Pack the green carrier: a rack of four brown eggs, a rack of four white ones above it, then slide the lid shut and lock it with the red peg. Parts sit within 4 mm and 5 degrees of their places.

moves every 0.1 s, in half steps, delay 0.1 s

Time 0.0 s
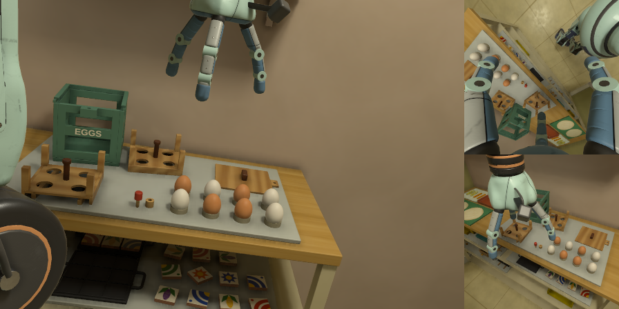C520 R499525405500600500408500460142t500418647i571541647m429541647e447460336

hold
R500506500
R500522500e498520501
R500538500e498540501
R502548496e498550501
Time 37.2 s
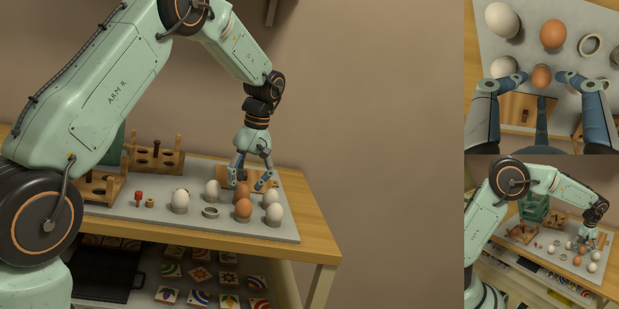C520 R529602485500600500404500527051t500466646i529517647m471517647e478501427

R500526500
R500512500
hold
hold
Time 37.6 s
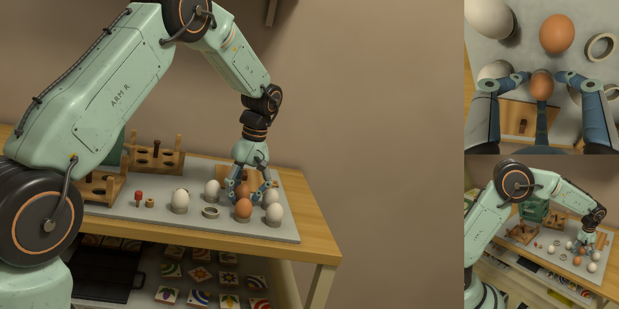C520 R529607485500600500404500527051t500466646i529517647m471517647e478502428

hold
Rt500511500i490494500m510494500
hold
Rt500503500i498499499m502499499
Rt500503498i495497497m505497497
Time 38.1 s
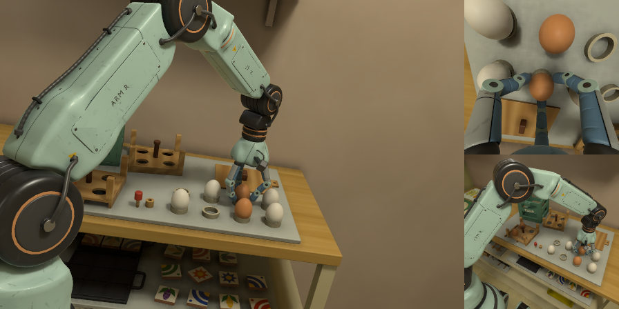C520 R529607485501600500404501527038t500473647i524514648m476514648e478502428

Rt500506497i490494495m510494495
R500500500501500502500t500508497i488493496m512493496
R500490500i489494496m511494496
R500472500
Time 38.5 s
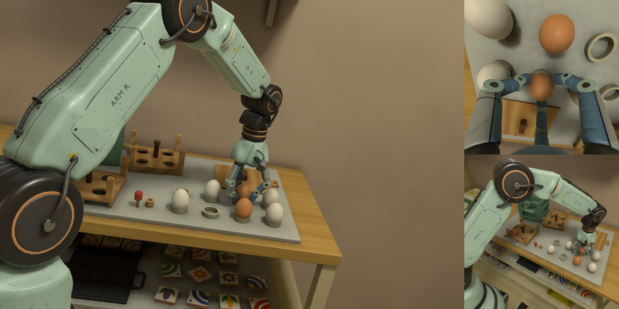C520 R529607485500600500404500527037t500473646i523513646m477513646e478502428

R497448500t500508497m510495496
R493424498
R485420495
R474432494
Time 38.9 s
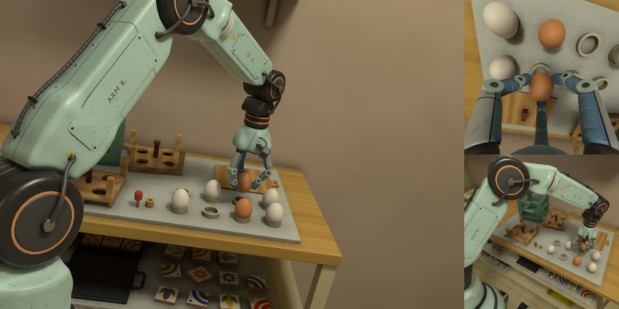C520 R528597485500600501404500527037t500473646i523513646m477513646e476498424

R458452491500498500500
R441468487
R425482480498498501500
R407494477498498501500
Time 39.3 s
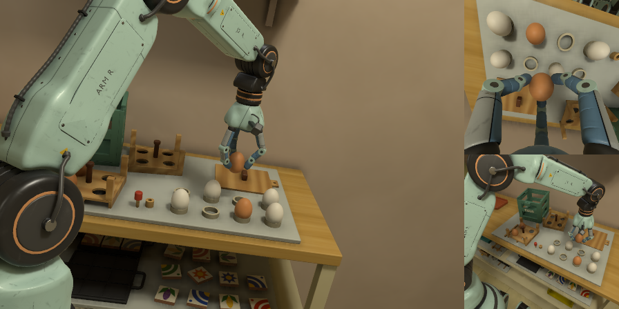C520 R519585483500600501404500526037t500473646i523513646m477513646e468492418

R397500475500498500500
R393500473500498500500
R393500473498498501500
R394500475498496501500
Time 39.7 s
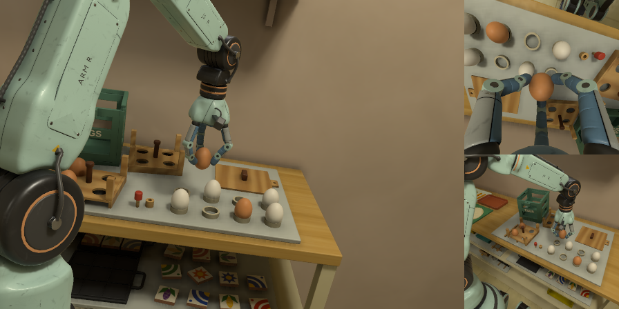C520 R495585477501600501403500525037t500473646i523513646m477513646e454483407

R393500473
R393498473
R393498473500498503500
R393500473
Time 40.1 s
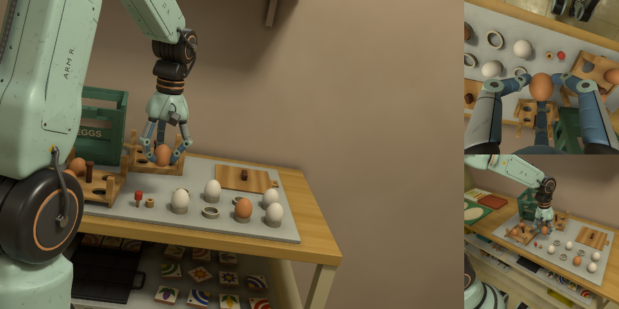C520 R471584471501600501403501523037t500473646i523513646m477513646e446479397

R401504477498498501500
R415512481
R432528485500498503500
R450546491i490493496m510494496
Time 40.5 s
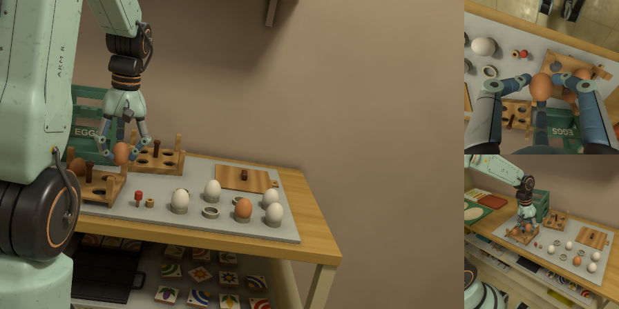C520 R450587465501600500402501522037t500473646i523513646m477513646e444477392

R472554495
R487550498
R497534500
hold
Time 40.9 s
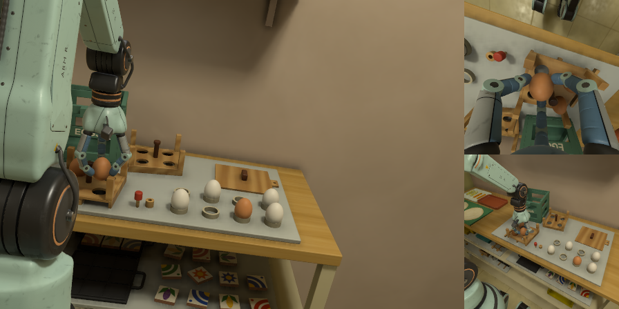C520 R445597464500600500402500521037t500473646i523513646m477513646e444479398

hold
Rt500505499i494496498m506496498
hold
R500510500
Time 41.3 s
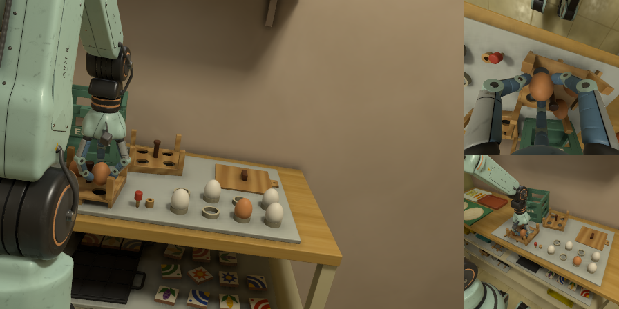C520 R445598464500600500402500521037t500473646i523513646m477513646e444479398

R501526502500498500500t500506498
R500536503
R498532501
R499522498
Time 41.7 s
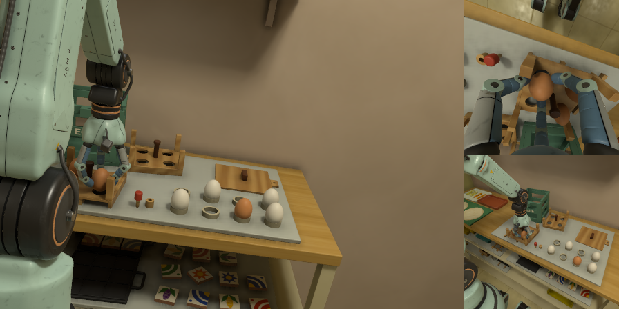C520 R445604464500600500402500520037t500473646i523513646m477513646e444480402

R500508500502500499500
R500502500
R500500500
hold
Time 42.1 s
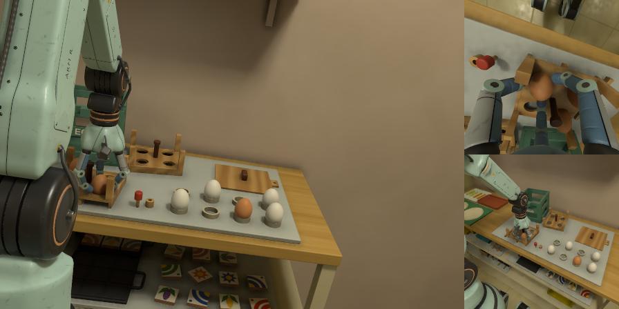C520 R445606464500600501402500520037t500473646i523513647m477513646e444481403

Rt500503499i496498499m503498499
Rt500499500i499500500m500499500
Rt500498500i502501500m498501500
Rt500496500i504502500m496502500
Rt500494500i506503500m494504500
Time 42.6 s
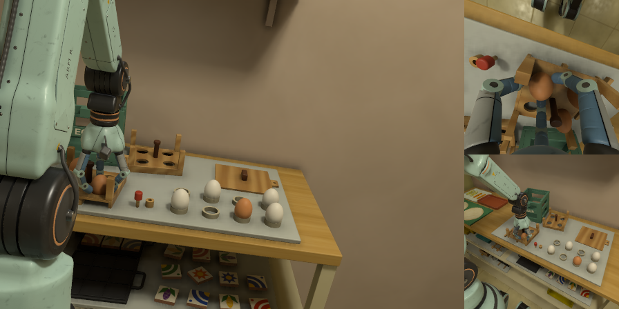C520 R445606464500600501402500520041t500471646i525514647m476513647e444481403

Rt500496500i505503500
Ri502502500m497502500
hold
R500492500
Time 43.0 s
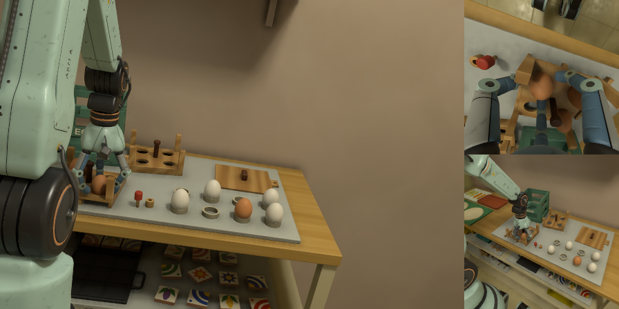C520 R445606464500600501402500520051t500466646i530516647m470517647e444481403

R500474500
R500452500
R502434499
R510434499
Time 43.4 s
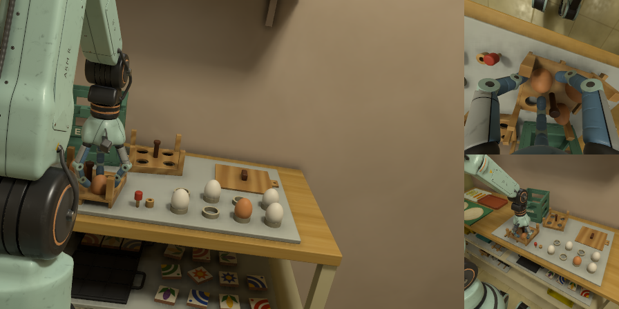C520 R445598464500600501402500520051t500466646i529517647m470517647e444478396

R526454499498502501500
R551472501498506501500
R581488502500508500500
R599496502499508498500
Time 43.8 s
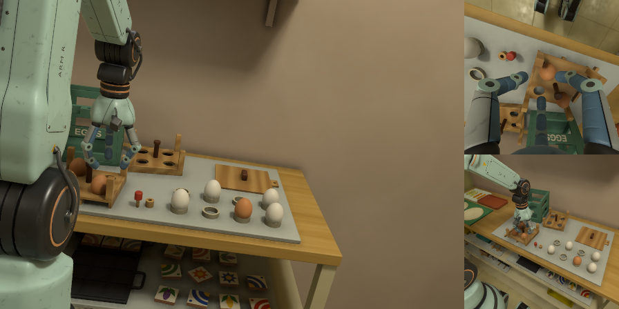C520 R451589464499600501402499522051t500466646i529517647m470517647e444477392

R605500502499510498500
R606502501502510499500
R606502501502510499500
R605500502499510498500
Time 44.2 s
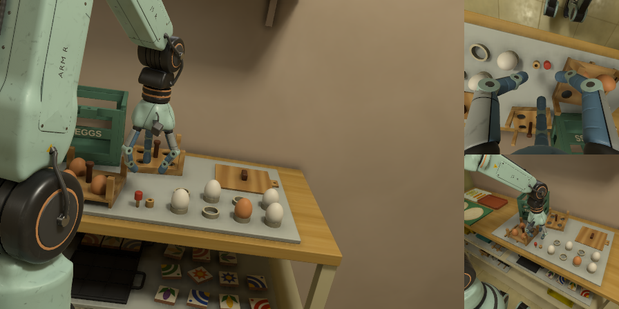C520 R473589465499600501404499529051t500466646i529517647m470517647e447479396

R608500502499510498500
R608502502500510497500
R608502502500510497500
R608500502500512497500
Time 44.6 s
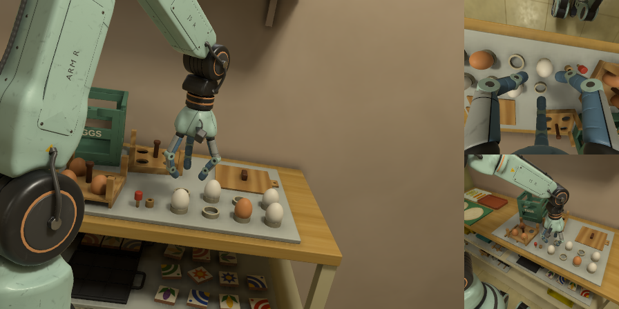C520 R496589465499600501407499536051t500466646i529517647m470517647e454481404

R605500502500512497500
R601506501499510498500
R588518501500508500500
R565526502502506499500
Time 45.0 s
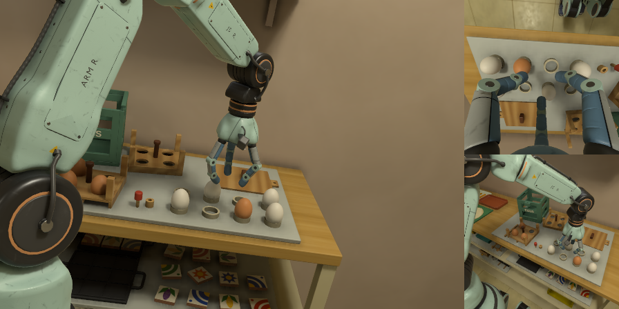C520 R519589466500600500410500544051t500466646i529517647m470517647e465486411

R534532500500504497500
R513526500
R503512500
hold
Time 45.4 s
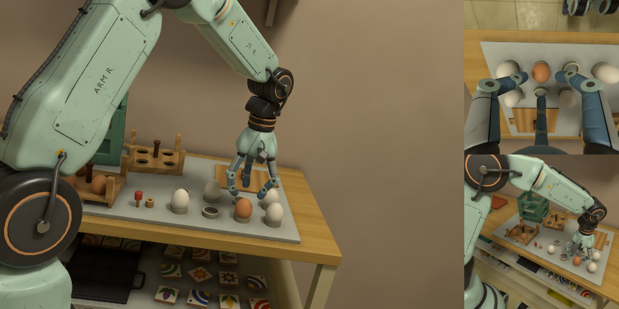C520 R529595466500600500412500547051t500466646i529517647m470517647e472491415

hold
R497512500
R499528498
R500542500
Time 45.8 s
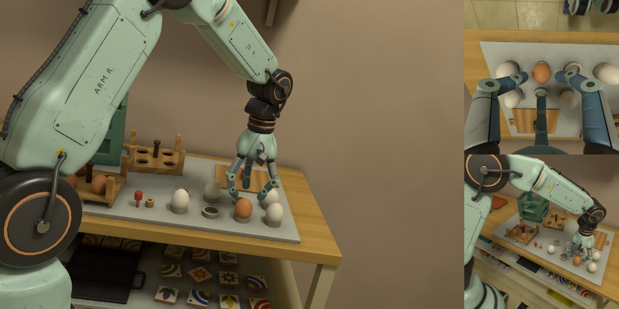C520 R529597466500600500411500547051t500466646i529517647m470517647e473491415

R500548500
R500540500
R500528500
hold
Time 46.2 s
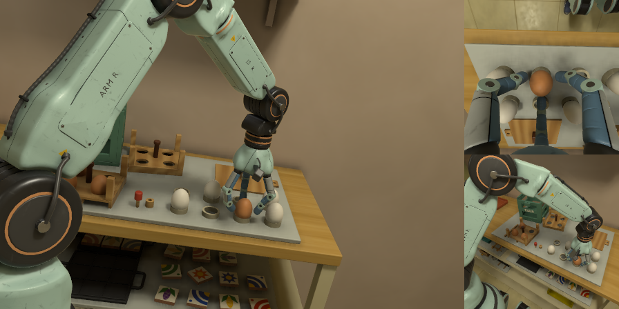C520 R529606466500600500411500547051t500466646i529517647m470517647e475494418

hold
R500500500
hold
Rt500506500i494497500m505497500
Rt500502500i497499499m502499500
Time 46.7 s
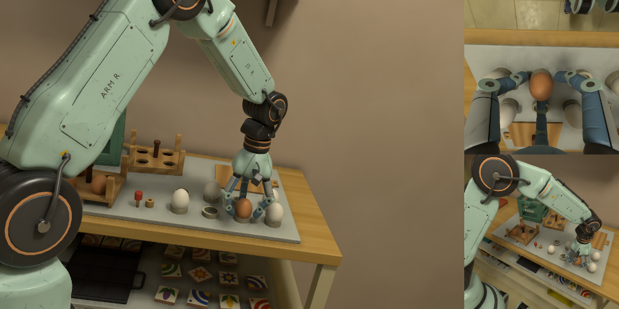C520 R529607466500600500411500547051t500466646i529517647m470517647e476494418

Rt500505499i493496498m506497498
Rt500505500i495497500m504498500
Rt500504500i497498500
Rt500499501i502501501m503499501
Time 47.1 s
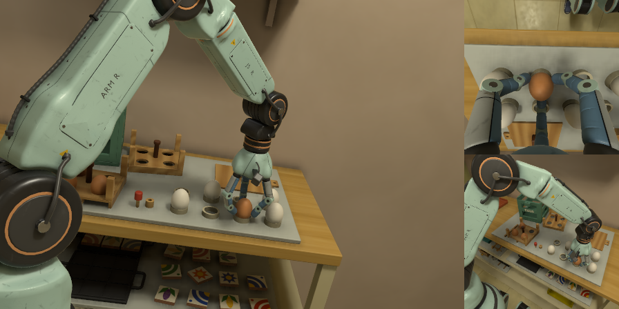C520 R529607466500600500411500547039t500472646i523514646m476514646e475494418

Rt500501499i498499499m501500499
Rt500505498i493496498m505497498
Rt500507498i491495497m506496497
Rt500508498i491495497m507495497
R500498500i491494497m509495497
R500482500t500508497i491494496
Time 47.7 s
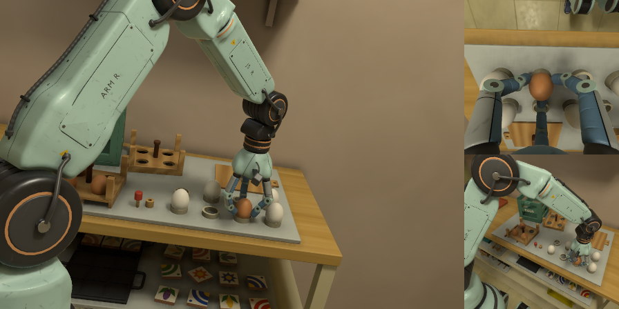C520 R529607466500600500411500547037t500473646i522513646m477513646e475494418

R498462501500502500500t500506498i494495497m506497498
R496436501
R490420501500502500500i493495497m506496497
R479424503500504500500t500507498i492494497m508495497
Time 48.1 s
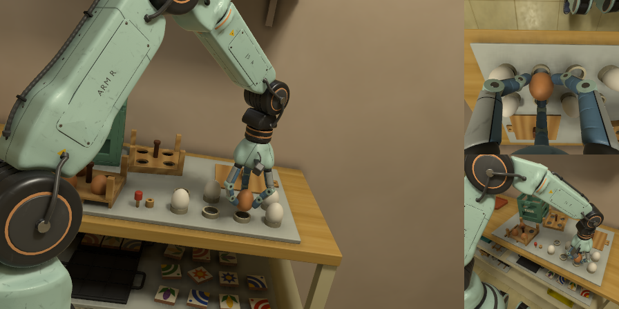C520 R528597466501600500412500547037t500473646i523513646m477513646e471490414

R467440507500506500500t500508497i490494496m509494496
R449460512498506501500i490493496
R432476513498506501500
R415490518500506500500
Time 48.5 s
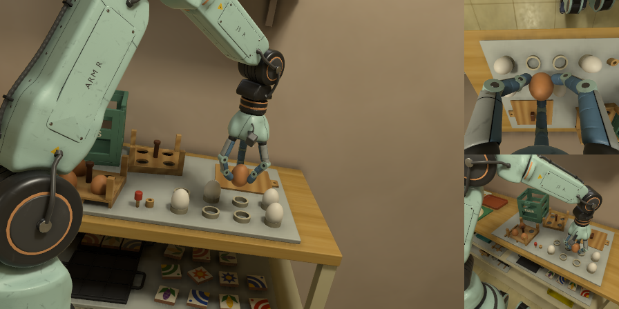C520 R519585468500600500414500551037t500473646i522513646m477513646e463486410

R399498521501506502500
R395500522500508503500
R393500523498508501500
R395500522500508500500
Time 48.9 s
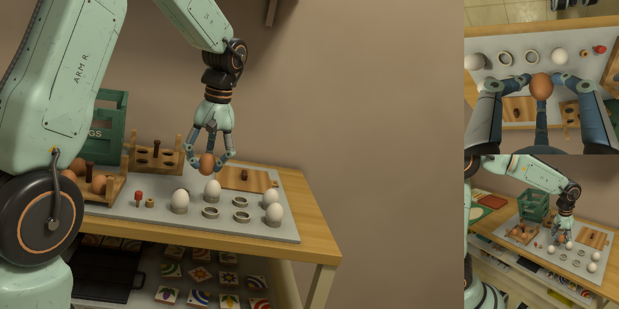C520 R497585472500600500417500556037t500473646i522513646m477513646e454482406

R392500522501508502500
R392500522501508502500
R393500523500508503500
R396498523500508503500
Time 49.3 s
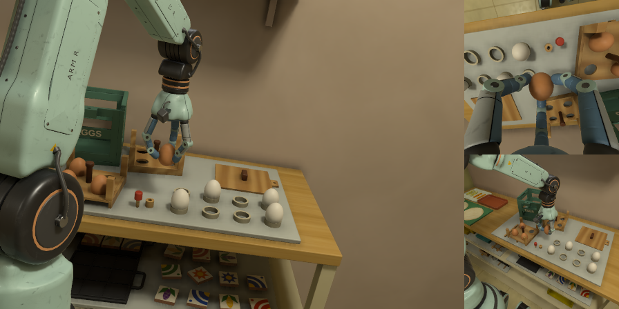C520 R477585476501600500420501560037t500473646i522513646m477513646e449481404

R395500525501508502500
R408508519501506502500
R422520517500506503500
R441538514500506503500
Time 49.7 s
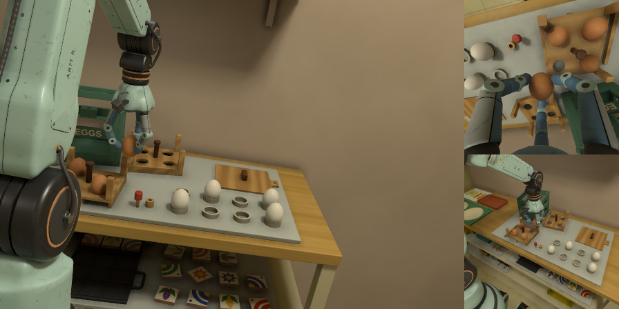C520 R454585481501600500423500564036t500473646i522513646m477513646e445481404

R461552510
R480552504
R494542502
R500524500t500507497i493494497m507495497
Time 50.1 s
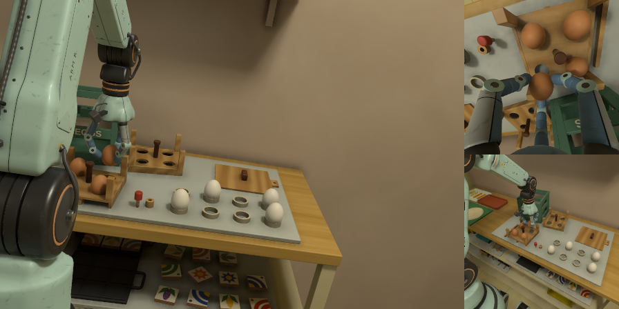C520 R445596483500600500425500566036t500473646i522513646m477513646e444484411

R500508500t500506498i494495498m505496498
R500500500
Rm506496498
R500502500m505496498
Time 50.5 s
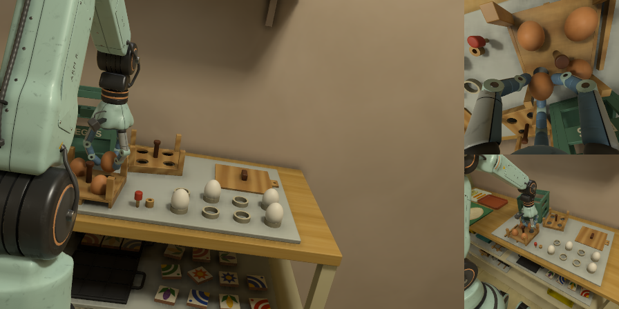C520 R445598483500600500425500566037t500473646i523513646m477513646e444485412

R500516500500502500500
R501532502
R501534502
R500528500
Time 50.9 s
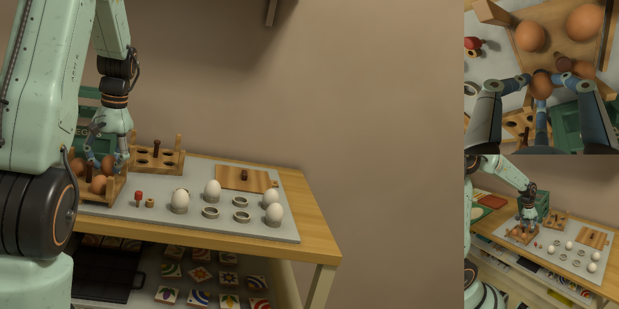C520 R445602483500600500426500567037t500473646i523513646m477513646e444486414

R500514500
hold
R500500500
hold
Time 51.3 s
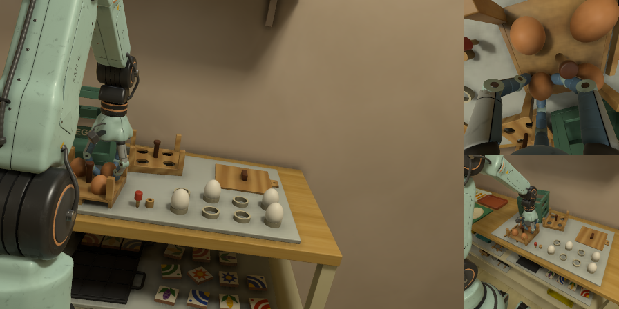C520 R445605483500600500426500567037t500473646i523513647m477513646e444487416

Rt500505498i496496498m504497498
Rt500502500i498499500m501499500
Rt500499500i501501500m499501500
Rt500497500i503502500m497502500
Rt500495500i504502500m495503500
Rt500494500i506503500
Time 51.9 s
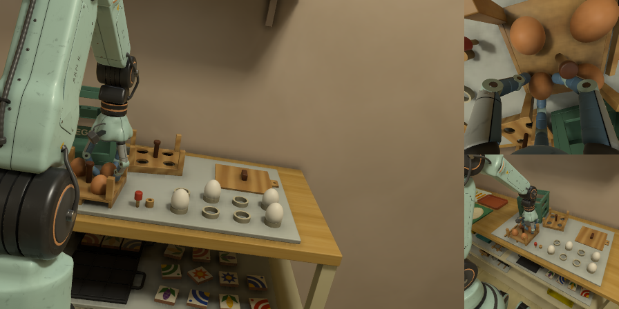C520 R445605483500600500426500567042t500470646i525514647m475514646e444487416

Rt500497500i504502500
Rm498501501
R500496500
R500480500
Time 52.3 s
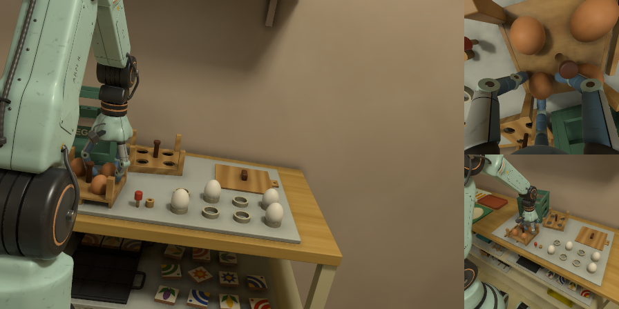C520 R445605483500600500426500567051t500466647i529517647m471516647e444487416

R499458498m500501500
R500436497
R496426495500502500500
R478444477500506500500
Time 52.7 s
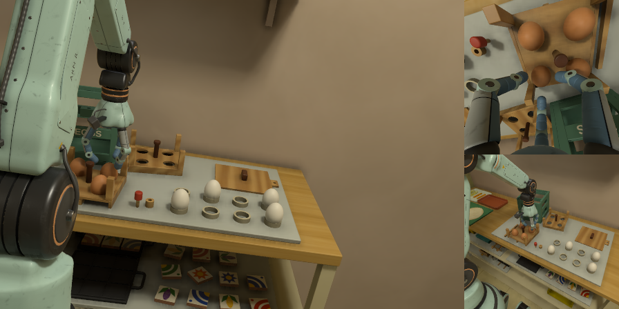C520 R445593483500600501426499568051t500466647i529517647m471517647e444483409

R458472457499508498500
R457496456499506498500
R467510468500504500500
R483510483
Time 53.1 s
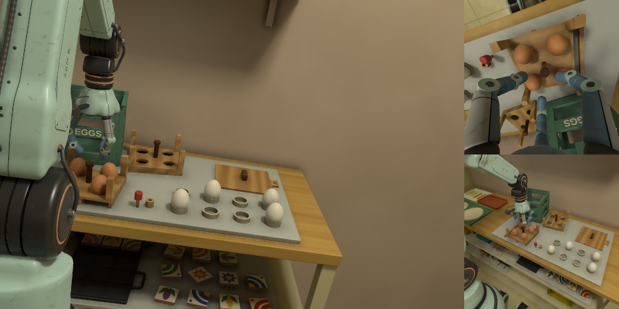C520 R436590474501600501429500571051t500466647i529517647m471517647e442480401

hold
hold
hold
R500516500t500512500i489494500m510494500
R500530500
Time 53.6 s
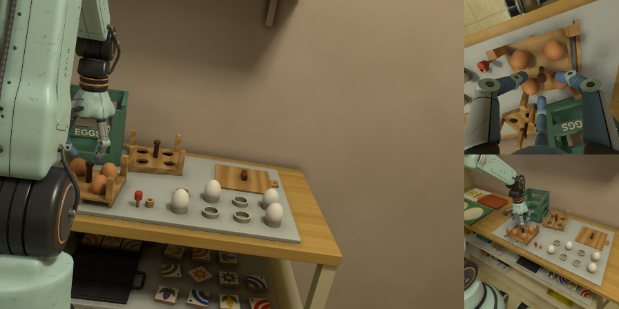C520 R436591474500600501430500571051t500466647i529517647m471517647e442480401

R500538500t500509500i492496500m508495500
R500540500t500504499i494497498m506496498
R500536500t500502500i498499500m503498500
R500526500t500503499i495497498m504498498
